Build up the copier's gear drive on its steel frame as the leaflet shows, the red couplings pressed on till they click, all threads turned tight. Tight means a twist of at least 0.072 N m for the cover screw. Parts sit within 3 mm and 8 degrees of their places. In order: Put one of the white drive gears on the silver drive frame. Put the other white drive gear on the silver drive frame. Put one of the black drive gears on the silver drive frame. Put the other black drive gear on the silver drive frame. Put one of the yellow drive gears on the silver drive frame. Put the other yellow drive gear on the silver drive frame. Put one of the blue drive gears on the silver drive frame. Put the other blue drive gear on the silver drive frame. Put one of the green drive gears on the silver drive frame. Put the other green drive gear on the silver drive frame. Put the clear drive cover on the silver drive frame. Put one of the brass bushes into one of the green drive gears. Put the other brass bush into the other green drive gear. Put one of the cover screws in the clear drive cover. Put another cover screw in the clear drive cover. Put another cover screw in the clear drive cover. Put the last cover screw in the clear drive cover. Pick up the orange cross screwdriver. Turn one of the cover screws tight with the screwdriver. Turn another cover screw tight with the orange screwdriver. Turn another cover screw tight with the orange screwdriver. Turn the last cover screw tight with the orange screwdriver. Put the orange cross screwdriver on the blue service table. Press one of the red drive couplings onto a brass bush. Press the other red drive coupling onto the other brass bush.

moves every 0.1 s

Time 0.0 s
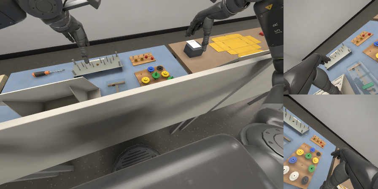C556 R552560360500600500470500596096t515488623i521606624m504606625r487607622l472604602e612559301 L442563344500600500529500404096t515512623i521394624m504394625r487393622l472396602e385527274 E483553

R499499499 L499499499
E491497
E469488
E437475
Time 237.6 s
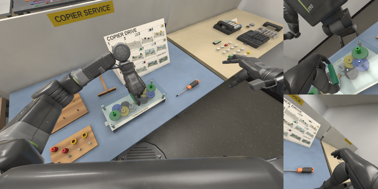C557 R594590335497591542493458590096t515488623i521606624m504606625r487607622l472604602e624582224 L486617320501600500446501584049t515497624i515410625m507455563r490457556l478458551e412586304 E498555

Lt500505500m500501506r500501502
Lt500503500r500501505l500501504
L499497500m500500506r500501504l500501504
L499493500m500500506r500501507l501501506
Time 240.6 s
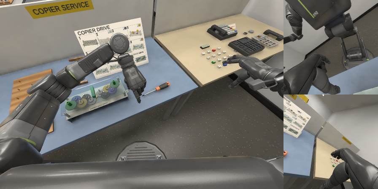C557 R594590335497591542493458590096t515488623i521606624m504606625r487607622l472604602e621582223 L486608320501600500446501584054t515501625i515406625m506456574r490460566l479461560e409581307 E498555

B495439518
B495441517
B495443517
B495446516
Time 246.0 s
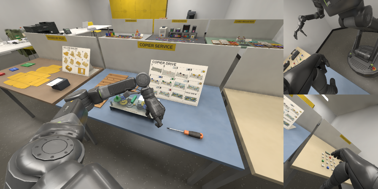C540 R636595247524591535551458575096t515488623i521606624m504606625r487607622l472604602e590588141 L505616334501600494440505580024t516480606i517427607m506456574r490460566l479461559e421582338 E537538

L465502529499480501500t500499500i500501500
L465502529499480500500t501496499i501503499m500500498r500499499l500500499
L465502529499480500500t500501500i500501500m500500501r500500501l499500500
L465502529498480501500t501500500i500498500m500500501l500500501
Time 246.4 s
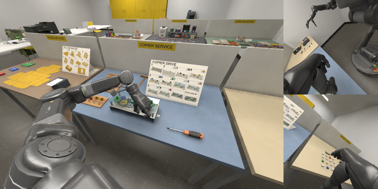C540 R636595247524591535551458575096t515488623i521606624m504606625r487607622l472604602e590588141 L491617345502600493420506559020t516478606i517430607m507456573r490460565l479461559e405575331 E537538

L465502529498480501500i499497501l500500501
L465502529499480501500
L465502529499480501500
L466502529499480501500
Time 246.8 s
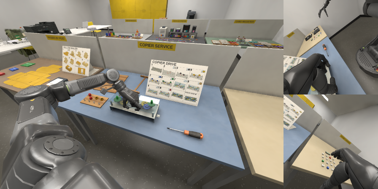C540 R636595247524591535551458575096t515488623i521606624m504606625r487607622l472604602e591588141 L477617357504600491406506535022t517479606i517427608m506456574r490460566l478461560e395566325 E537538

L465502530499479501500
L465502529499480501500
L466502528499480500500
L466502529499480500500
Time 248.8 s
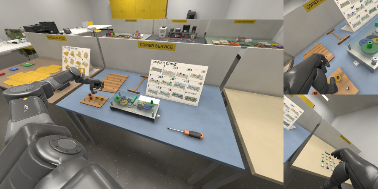C540 R636594247524591535551458575096t515488623i521606624m504606625r487607622l472604602e591588141 L410626413513599492447500415022t517479606i517427608m506456574r490460566l478461560e393564322 E537538

L498532503
L501530500
L501523500
L502515500
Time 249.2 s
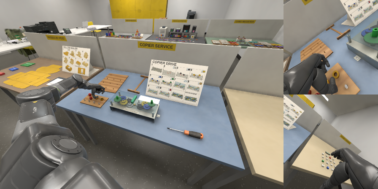C540 R636594247524591535551458575096t515488623i521606624m504606625r487607622l472604602e591588141 L409638413513599492449500414022t517479606i517427608m506456574r490460567l478461560e395570324 E537538

L502509500
L501504500
hold
L501500501
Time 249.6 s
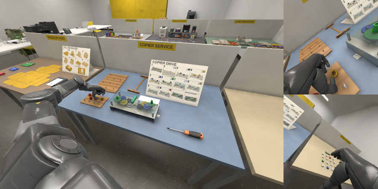C540 R636594247524591535551458575096t515488623i521606624m504606625r487607622l472604602e591588141 L409641413512599493448500414022t517479606i517427608m506456574r490460567l478461560e396572324 E537538

hold
hold
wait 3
L502498500
hold
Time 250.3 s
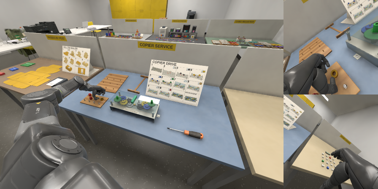C540 R636594247524591535551458575096t515488623i521606624m504606625r487607622l472604602e591588141 L409641413512599493448500414022t517479606i517427608m506456574r490460567l478461560e396572324 E537538

hold
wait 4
L503505500500500501500
L504510499e502501501
L503513499
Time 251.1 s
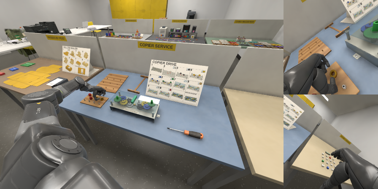C540 R636595247524591535551458575096t515488623i521606624m504606625r487607622l472604602e591588141 L410643413512599493448500414022t517479606i517427608m506456574r490460567l478461560e397572325 E537538

L501512500
L501510500
L501507500
hold
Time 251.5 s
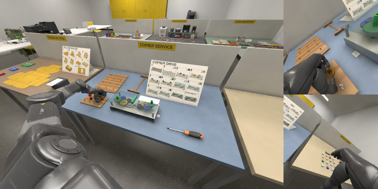C540 R636595247524591535551458575096t515488623i521606624m504606625r487607622l472604602e591588141 L410648413512599493448500414022t517479606i517427608m506456574r490460567l478461560e398575325 E537538

L501501500
hold
Lt500495500i501505500
hold
Li501505500
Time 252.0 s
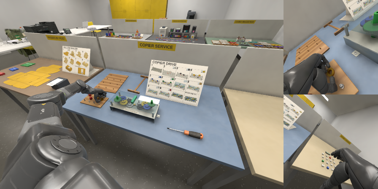C540 R636595247524591535551458575096t515488623i521606624m504606625r487607622l472604602e591588141 L410648413512599493448500414016t517475606i517431608m506456574r490460567l478461560e399575326 E537538

Li500505500
Lt500499500i500505500
Lt500498500i500501500
Lt500500499i500502499r500500499
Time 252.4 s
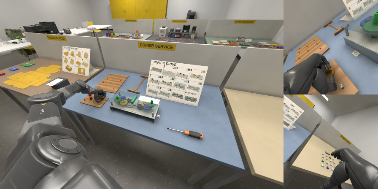C540 R636595247524591535551458575096t515488623i521606624m504606625r487607622l472604602e591588141 L410648413512599493448500414013t517474606i517435608m507456574r490460567l478461560e399575326 E537538

Lt501497499i501504498m500500497r500500497l500500498
Lt500495498i501507497l501500497
Lt500495498i501506497m500500497r500500497
Lt500493498i501508497m500500497r500500497l501499497
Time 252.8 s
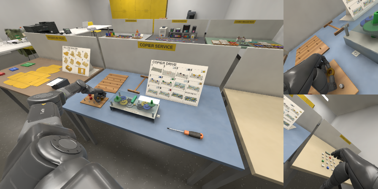C540 R636595247524591535551458575096t515488623i521606624m504606625r487607622l472604602e591588141 L410648413512599493448500414012t517473606i518436607m507456571r491460563l479461557e399575326 E537538

Lm500500497r500500497
Lm500500497r500500497l500500498
Lm500500497r500500497l500500498
hold
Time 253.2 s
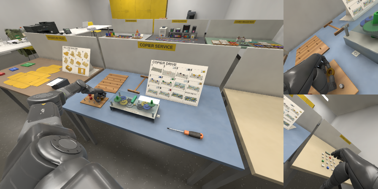C540 R636595247524591535551458575096t515488623i521606624m504606625r487607622l472604602e591588141 L410648413512599493448500414011t517472607i517435608m507456567r491460560l479460554e398575326 E537538

Lt501494497m500500497r499499498l500499498
hold
L501501501
Lm500499498r500499499l500499498
hold
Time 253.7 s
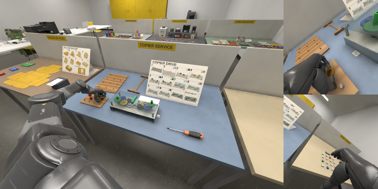C540 R636595247524591535551458575096t515488623i521606624m504606625r487607622l472604602e591588141 L410648413512599493448500414012t518472606i517435608m507456563r490459557l478459551e399576326 E537538

hold
L502495500r500499499
L502488500
L501476500
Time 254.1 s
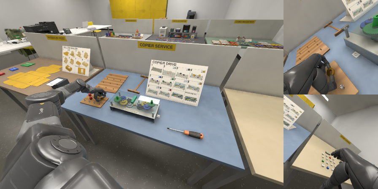C540 R636595247524591535551458575096t515488623i521606624m504606625r487607622l472604602e591588141 L410646413511599493448500414012t518472607i517435608m507455563r490458556l478458551e398574325 E537538

L500467500
L501463500
L501463500
L501464500
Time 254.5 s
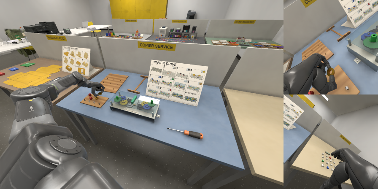C540 R636595247524591535551458575096t515488623i521606624m504606625r487607622l472604602e591588141 L410631413512599493448500414012t518472607i517435608m507455563r490458556l478458551e394566323 E537538

L503464499
L512471496
L524478493500501500500
L538488489500502500500
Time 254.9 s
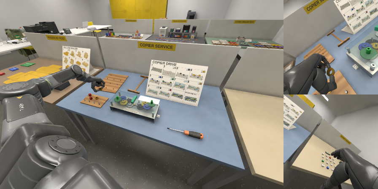C540 R636595247524591535551458575096t515488623i521606624m504606625r487607622l472604602e591588141 L416621411511599493448500415012t518472607i517435608m507455563r490458556l478458551e391559320 E537538

L549494485500502500500
L555498483500502500500
L556499483500502500500
L555499484500502499500
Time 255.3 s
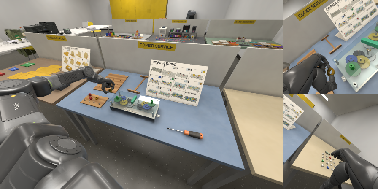C540 R636595247524591535551458575096t515488623i521606624m504606625r487607622l472604602e591588141 L437620404511599493445500416012t518472607i517435608m507455563r490458556l478458551e389556319 E537538

L556499484500502499500
L556499483500502500500
L556499483500502500500
L555499483500502500500
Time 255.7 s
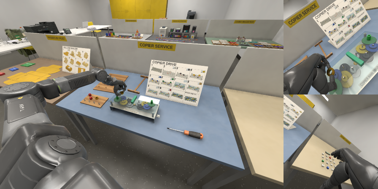C540 R636595247524591535551458575096t515488623i521606624m504606625r487607622l472604602e591588141 L460620397511599493443500418012t518472607i517435608m507455563r490458556l478458551e391560321 E537538

L555499484500502499500
L554499484500502499500e518521515
L555499483499503500500e522522517
L555499483e525521518
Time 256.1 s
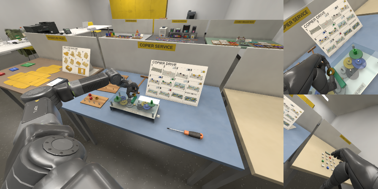C540 R636595247524591535551458575096t515488623i521606624m504606625r487607622l472604602e591588141 L482619390511599492440500420012t518472607i517435608m507455563r490458556l478458551e398569327 E537538

L555500483500502500500e528525517
L555499483500502500500e532524517
L553499483500502500500
L543500487500502500500
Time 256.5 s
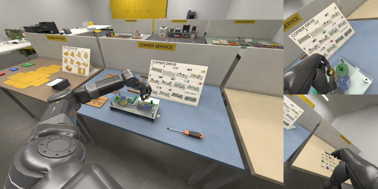C540 R636595247524591535551458575096t515488623i521606624m504606625r487607622l472604602e590588141 L504619383511599492438500421012t518472607i517435608m507455563r490458556l478458551e411579334 E537538

L531503490
L516505495
L506506498
L500504500
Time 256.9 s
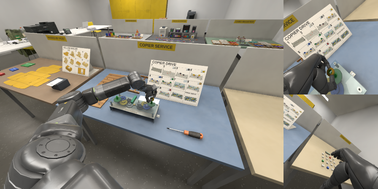C540 R636595247524591535551458575096t515488623i521606624m504606625r487607622l472604602e590588141 L510621381510599491437500422012t518472607i517435608m507455563r490458556l478458551e417583336 E537538

L499502500
hold
L500500500
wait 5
L499499501
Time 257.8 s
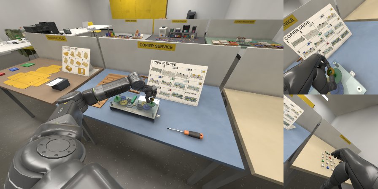C540 R636595247524591535551458575096t515488623i521606624m504606625r487607622l472604602e590588141 L510622381511599491437500422012t518472607i517435608m507455563r490458556l478458551e417583336 E537538

hold
hold
hold
Lt499494497r500499499
hold
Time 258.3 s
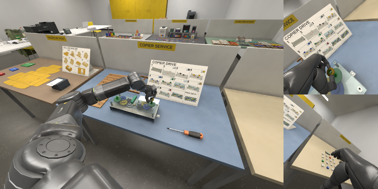C540 R636595247524591535551458575096t515488623i521606624m504606625r487607622l472604602e590588141 L509622381511599491437500422012t517472607i517435608m507455563r490458556l478458551e417583336 E537538

hold
L500500499
L499500499500501500500
L499501499
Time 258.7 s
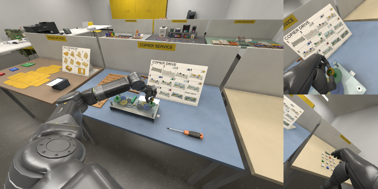C540 R636595247524591535551458575096t515488623i521606624m504606625r487607622l472604602e590588141 L509622380511599491437500422012t517472607i517435608m507455563r490457556l478458551e416583336 E537538

L499502500
L500503500
L500500500
hold
